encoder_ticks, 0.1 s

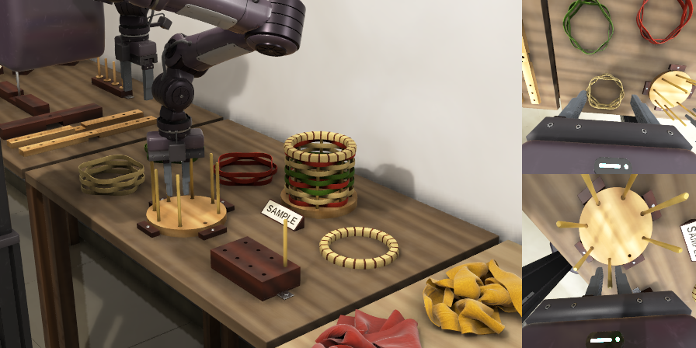R joints 68 22 -112 108 -67 -28 111, 297 -51 102, 0 0 -100, 89 -47 0, 22. L joints 97 59 -118 116 -69 -6 -34, 395 260 218, -1 0 -100, 2 -100 0, 81. Torso joints 899. Base. Camera -565 -1444 821, 56 73 -39, 79 -61 -1
2824,2300,777,3272,1290,1725,3312,22,3150,2724,704,3369,1267,1977,1656,81,899,0,0,2048

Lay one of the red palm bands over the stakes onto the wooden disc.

2904,2313,788,3357,1239,1779,3397,22,3132,2672,697,3334,1294,1974,1570,41,900,0,0,2048
